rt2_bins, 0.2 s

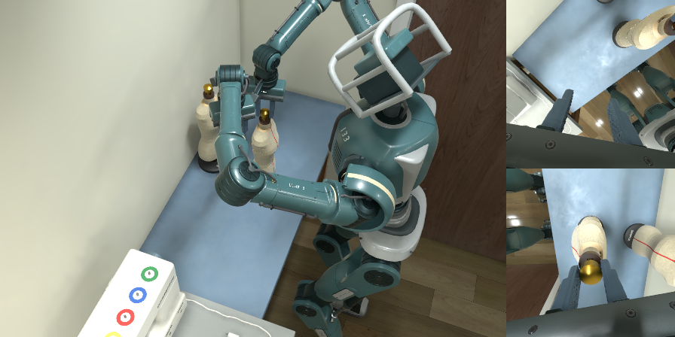R 388 -99 362, 0 0 -100, 98 17 0, 29. L 412 92 446, -1 0 -100, -80 -60 1, 49. Base. Camera 14 1032 1567, 21 -59 -78, -94 -34 0

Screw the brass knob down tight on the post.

0 127 128 128 127 128 128 197 128 128 128 128 128 128 142 128 128 128
